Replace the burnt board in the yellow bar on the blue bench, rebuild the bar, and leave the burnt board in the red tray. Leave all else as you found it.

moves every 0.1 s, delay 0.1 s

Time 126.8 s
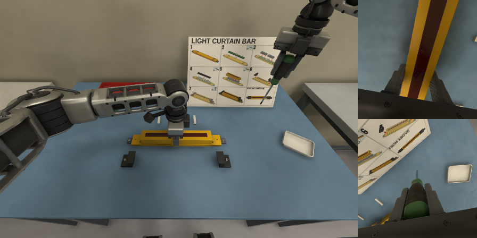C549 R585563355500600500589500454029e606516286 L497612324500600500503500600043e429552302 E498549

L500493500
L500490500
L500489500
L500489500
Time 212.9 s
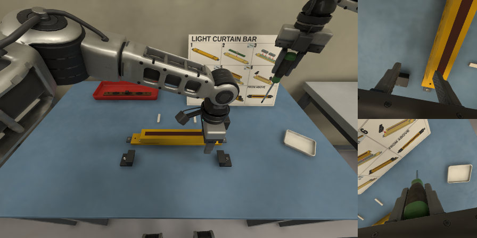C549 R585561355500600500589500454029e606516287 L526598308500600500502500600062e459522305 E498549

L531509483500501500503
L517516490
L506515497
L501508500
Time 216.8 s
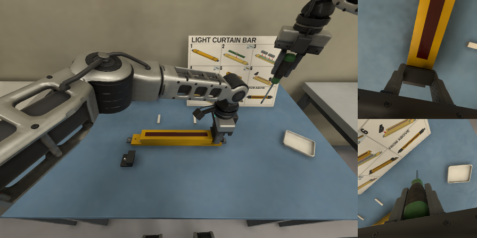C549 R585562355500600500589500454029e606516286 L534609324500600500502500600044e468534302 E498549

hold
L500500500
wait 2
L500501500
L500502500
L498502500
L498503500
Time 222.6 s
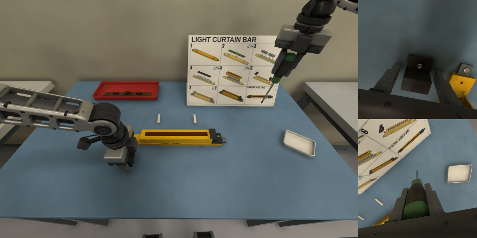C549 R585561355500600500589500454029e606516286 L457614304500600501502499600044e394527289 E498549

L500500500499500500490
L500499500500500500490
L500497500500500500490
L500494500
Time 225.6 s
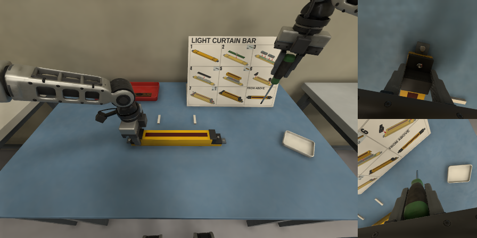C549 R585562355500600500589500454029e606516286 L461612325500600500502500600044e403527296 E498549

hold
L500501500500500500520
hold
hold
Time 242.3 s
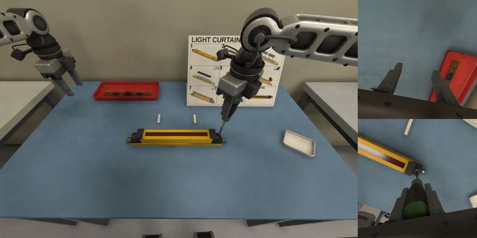C549 R537575323500600500590500543029e602521291 L401581362500600500502500600057e395519290 E498549

R499502500500558500500
R499502500500558500500
R500502500500558500500
R500502500500558500500e499496500
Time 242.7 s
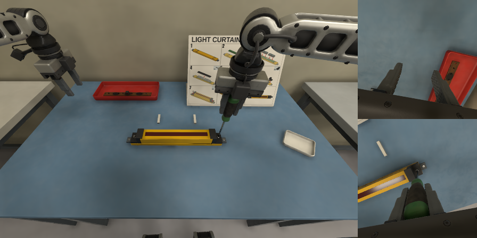C549 R537575323500600500587500450029e602520292 L401581362500600500502500600057e395519290 E498549

R500502500500558500500
R499502501500558500500
R500502501500559500500
R500502501500559500500e499497500
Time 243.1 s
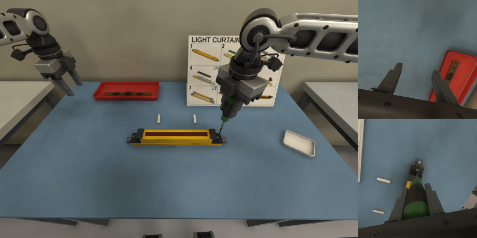C549 R537575324500600500528500404029e601519291 L401581362500600500502500600057e395520290 E498549

R500502501501558500500
R500502501501558499500
R500502501500558499500e500497500
R501502501500558500500
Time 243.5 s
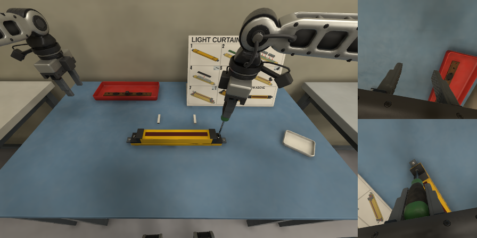C549 R537575324500600500445500416029e601518291 L401581362500600500502500600057e395519290 E498549

R501502501500558500500
R501502501500559499500e499495500
R501502500500559499500
R501502500500558499500
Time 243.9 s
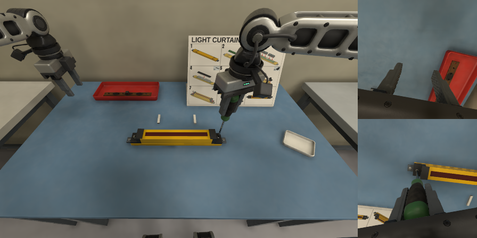C549 R537575324500600500400500499029e601516291 L401581362500600500502500600057e395520290 E498549

R502502500500558500500
R502502500500558500500e499494499
R501502499500554499500
R500500499500533499500
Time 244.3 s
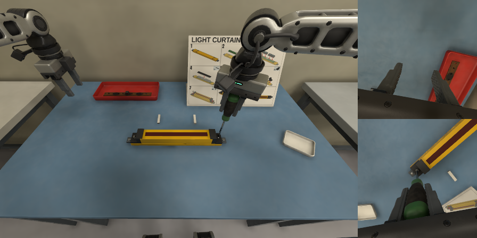C549 R537575324500600500425500566029e601514291 L401581362500600500502500600057e395520290 E498549

R500497500500510499500
R501496500499500500500
R500496500500495500500
R500498500500476500500
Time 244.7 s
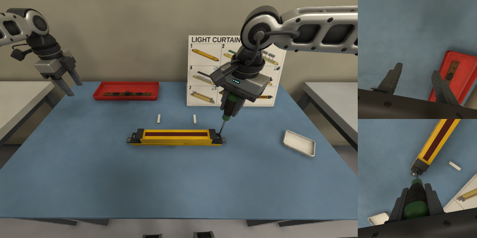C549 R537574324500600500426500567029e601514290 L401581362500600500502500600057e395519290 E498549

R499500500500455500500
R499500501500445500500
R499500501500443500500
R499500500500443500500e500500500
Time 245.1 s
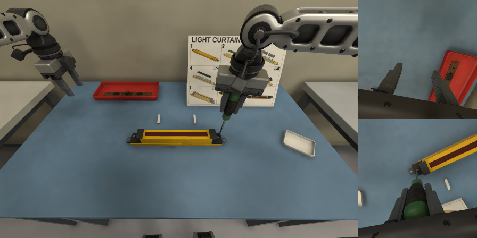C549 R537574324500600500400500492029e601516291 L401581362500600500502500600057e395519290 E498549

R499500500500443501500
R499499499500443500500
R500500499500443500500
R500500499500443500500
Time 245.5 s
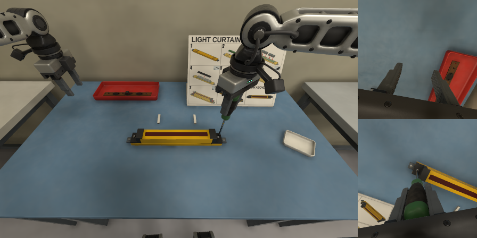C549 R537574324500600500441500419029e601517291 L401581362500600500502500600057e395519290 E498549

R500500499500443500500e500501500
R500500499500443500500
R500499500500443500500
R500500500499443500500
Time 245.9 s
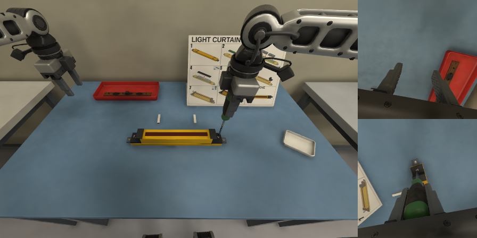C549 R537574323500600500513500401029e602518291 L401581362500600500502500600057e395519290 E498549

R500500499499443500500
R500500499500443500500e500500500
R501499499500443500500
R501500499500442500500
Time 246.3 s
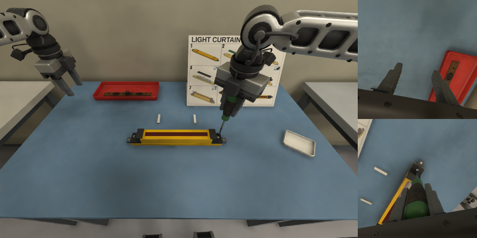C549 R537574323500600500589500454029e602519291 L401581362500600500502500600057e395519290 E498549

R501500500500442500500
R501500500500443500500
R500500500500443500500e500501500
R501500500500443500500
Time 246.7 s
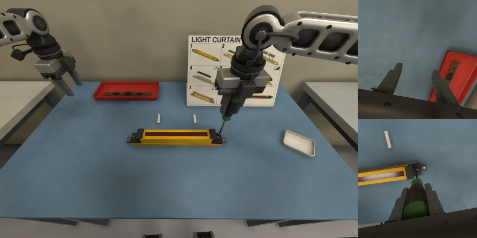C549 R537574323500600500596500528029e602521291 L401581362500600500502500600057e395519290 E498549

R501499501500447500500
R500499501500467500500
R500500500500488500500
hold
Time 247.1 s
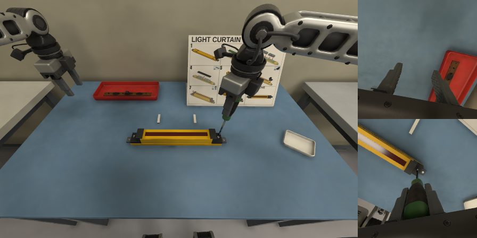C549 R537574323500600500570500571029e602522291 L401581362500600500502500600057e395519290 E498549

hold
R500502500
R500504500
R500504500
R500503500500504500500
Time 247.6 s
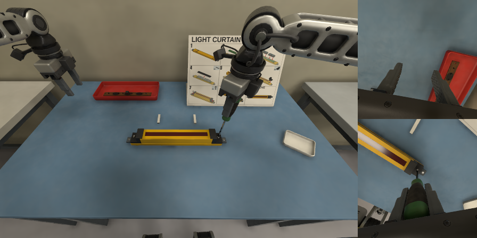C549 R537575323500600500570500571029e602522291 L401581362500600500502500600057e395519290 E498549

R500502500500524500500e500498500
R499502500500545500500
R499502500500555500500
R499502500500558500500e499496500
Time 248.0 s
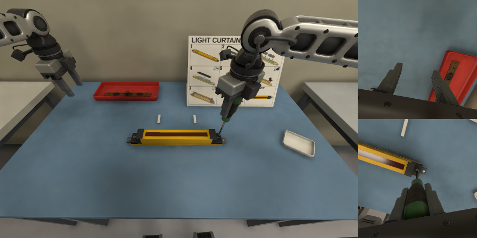C549 R537576323500600500594500534029e602522292 L401581362500600500502500600057e395520290 E498549

R499502500500558500500
R499502500500558500500
R500502500500558500500
R500502500500558500500
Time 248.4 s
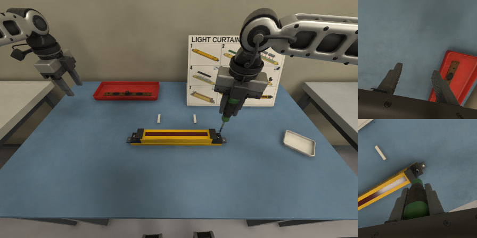C549 R537575323500600500581500441029e602520291 L401581362500600500502500600057e395519290 E498549

R500502501500558500500e501496499
R500502501500558500500
R500502501500558500500
R500502501500558500500
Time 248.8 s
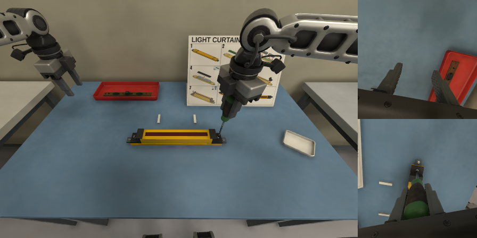C549 R537575324499600500518500402029e602519291 L401581362500600500502500600057e395519290 E498549

R500502501500558499500
R500502501500558499500e499494500
R501502501500558500500
R501502500500558500500
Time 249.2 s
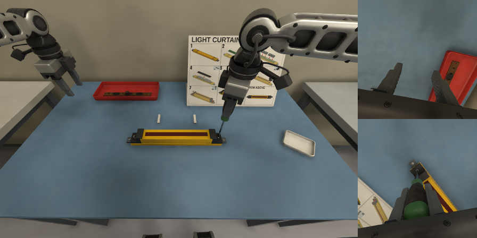C549 R537575324500600500429500430029e601518291 L401581362500600500502500600057e395519290 E498549

R501502500500558499500
R501502500500558499500
R501502500500559499500e499496500
R501502500500558500500
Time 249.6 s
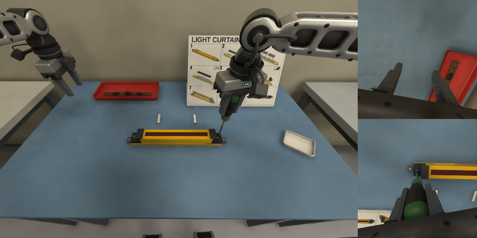C549 R537575324500600500400500510029e601517291 L401581362500600500502500600057e395519290 E498549

R501503500500558500500
R501502500500554499500
R500500500500532499500
R500497500e499495500
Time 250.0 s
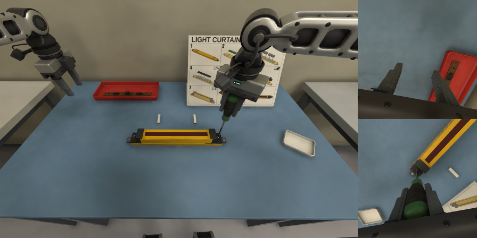C549 R537575324500600500429500570029e601516291 L401581362500600500502500600057e395519290 E498549

R501496500500500500500e500495499
R500497500500495500500
R500499500500476500500
R499499500500455500500
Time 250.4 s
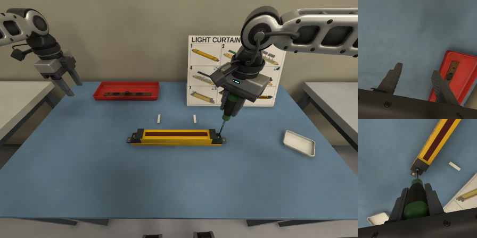C549 R537574324500600500420500561029e601515291 L401581362500600500502500600057e395519290 E498549

R499500500500445500500
R499500500500443500500e499502501
R499500500500443500500
R499499500500443500500
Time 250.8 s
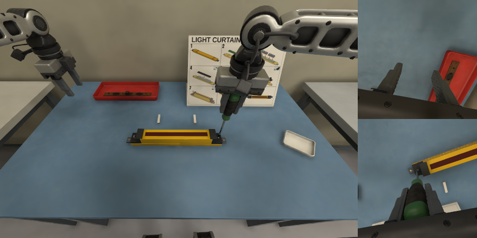C549 R537574324500600500400500492029e601517291 L401581362500600500502500600057e395519290 E498549

R500500500500443500500
R500500500500443500500e500501500
R499500499499443500500
R499499499499443500500
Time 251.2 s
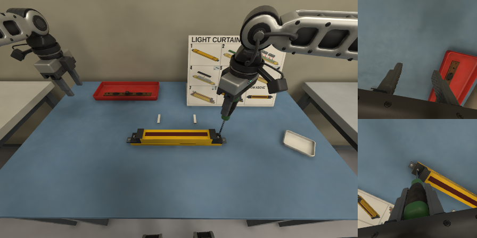C549 R537574324500600501441500419029e601518291 L401581362500600500502500600057e395519290 E498549

R500500499500443501500
R500500499500443501500
R500500499500443500500e500500500
R500500500500443500500
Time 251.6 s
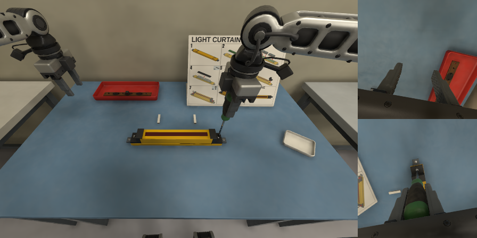C549 R536574323499600500523500403029e601519291 L401581362500600500502500600057e395519290 E498549

R501500499500443500500
R501500499500443500500
R501500499500442500500
R501499500500442500500e500501500
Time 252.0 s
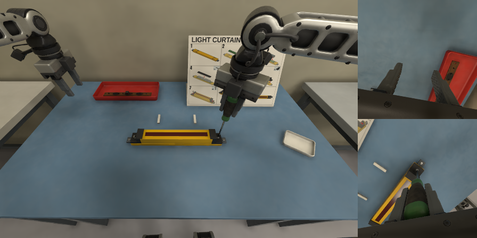C549 R537575323500600500589500454029e602521291 L401581362500600500502500600057e395519290 E498549

R501500500500443500500
R501500501500443500500
R501500501500443500500e500501500
R500499500500447500500
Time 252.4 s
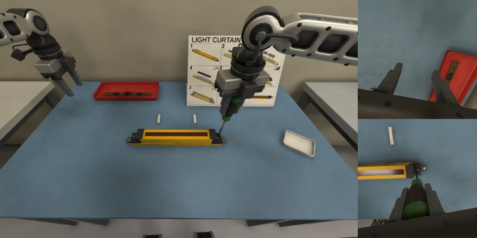C549 R537574323500600500588500548029e602522291 L401581362500600500502500600057e395520290 E498549

R500499500500467500500
R500500500500488499500
hold
R500500500500500500500
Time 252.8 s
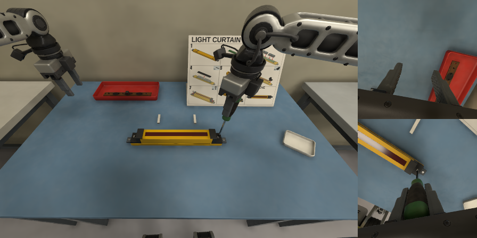C549 R537574323501600500570500571029e602522292 L401581362500600500502500600057e395519290 E498549

hold
hold
R500501500
R500503500
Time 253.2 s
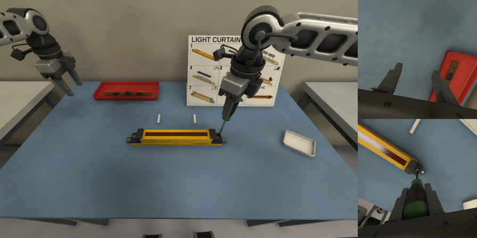C549 R537575323500600500570500571029e602522291 L401581362500600500502500600057e395519290 E498549

R500504500
R500503500500504501500
R500501499500524500500
R499501499500545500500
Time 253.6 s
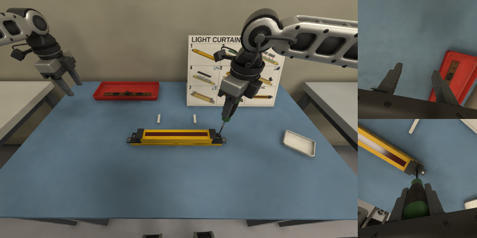C549 R537575323500600500580500560029e602523291 L401581362500600500502500600057e395519290 E498549

R499501500500555500500e499495500
R499501500500557500500
R499502500500558500500
R499502500500558500500
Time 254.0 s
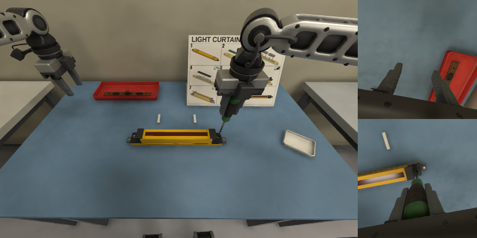C549 R537575323500600500595500469029e602521291 L401580362500600500502500600057e395519290 E498549

R500502500500558500500
R500502501500557500500e500498500
R500502501500557500500
R500502501500558499500
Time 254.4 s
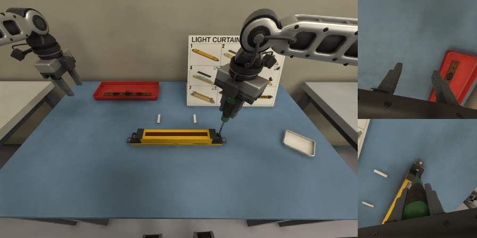C549 R537576323500600500548500412029e602521292 L401581362500600500502500600057e395520290 E498549

R500502501500558499500e500497500
R500502501500557499500
R501502501500557499500
R501502500500558499500
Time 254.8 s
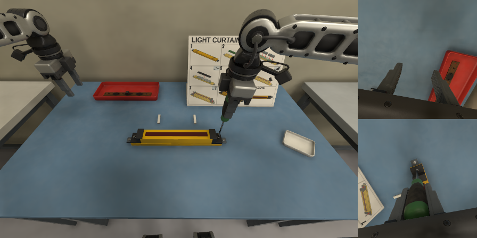C549 R537576324500600500464500407029e601520292 L401581362500600500502500600057e395520290 E498549

R501502500500558499500e501496499
R501502500500557499500
R501502500500557499500
R501502500500558499500
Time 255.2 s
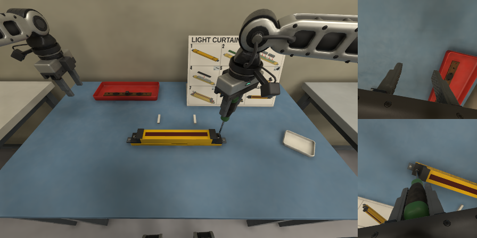C549 R537576324500600500406500467029e601519291 L401581362500600500502500600057e395520290 E498549

R502502500500558500500e500496499
R502502500500558500500
R501502499499557500500
R501501499499553499500
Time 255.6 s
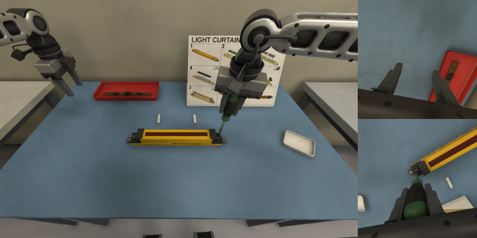C549 R537576324500600500419500559029e602517291 L401581362500600500502500600057e395520290 E498549

R500499499499532499500
R500497499500509500500
R500496499
R500496500499495500500
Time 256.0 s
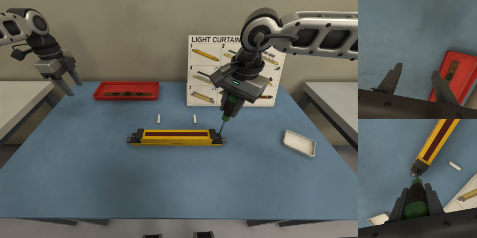C549 R537575324500600500431500572029e602517291 L401581362500600500502500600057e395519290 E498549

R500498501499476500500e498498501
R499499501500455500500
R499500500501445500500
R499500500500443500500
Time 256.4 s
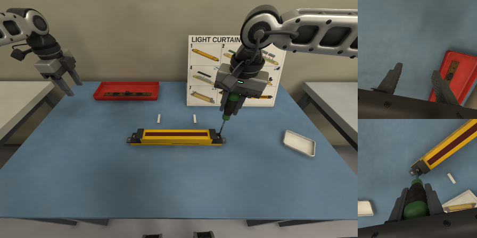C549 R537574324500600500401500513029e601517291 L401581362500600500502500600057e395519290 E498549

R500500500500443500500e500501500
R500500500500443500500
R499499500500443500500
R499499500500443500500
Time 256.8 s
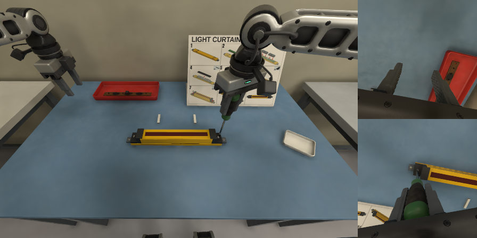C549 R537574324501600500419501442029e601518291 L401580362500600500502500600057e395519290 E498549

R499500500500443501500
R500500499499443500500e501502500
R500500499500443500500
R500500499500443500500
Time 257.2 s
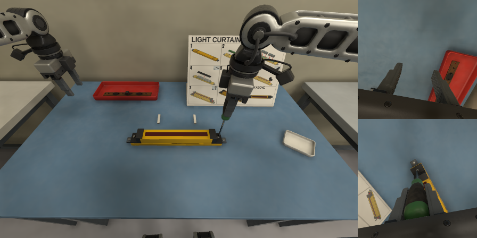C549 R537574324500600500491500400029e601520292 L401581362500600500502500600057e395520290 E498549

R500500499500443500500e502502499
R500500499500442500500
R501500499500442500500
R501500500500443500500
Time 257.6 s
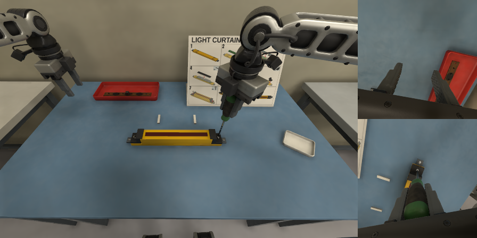C549 R537575323500600501570501429029e602521291 L401581362500600500502500600057e395520290 E498549

R501500500499443500500e500501500
R501499500499443500500
R500499500500443500500
R501500500500443500500e500501500
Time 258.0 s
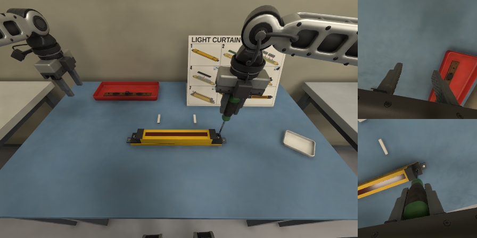C549 R537574323500600500599500517029e602522291 L401581362500600500502500600057e395520290 E498549

R501500500500443500500
R500500500500447500500
R500500500500467500500
R500500500500488500500
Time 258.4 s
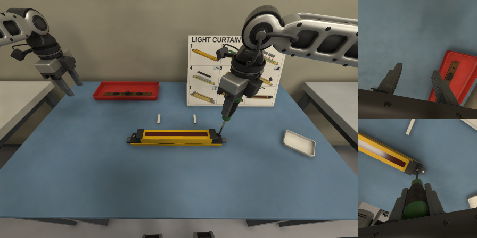C549 R537574323500600500571500570029e602523291 L401581362500600500502500600057e395519290 E498549

hold
hold
R500502500500500500500
R500504500
R500504500
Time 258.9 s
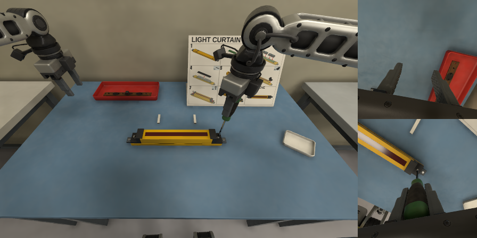C549 R537575323500600500570500571029e602524291 L401581362500600500502500600057e395519290 E498549

R500503500500504500500
R500502499500524500500
R500502499500545500500e499496500
R499502500500555500500
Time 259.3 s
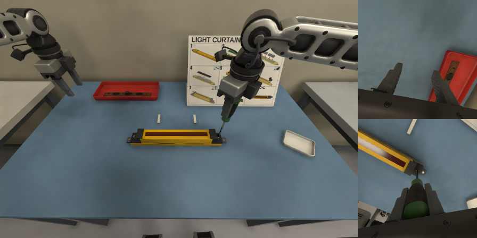C549 R537576323500600500585500552029e602523291 L401581362500600500502500600057e395520290 E498549

R499502500500558500500
R499502500500559500500
R500502500500558500500
R500502500500558500500e499495500
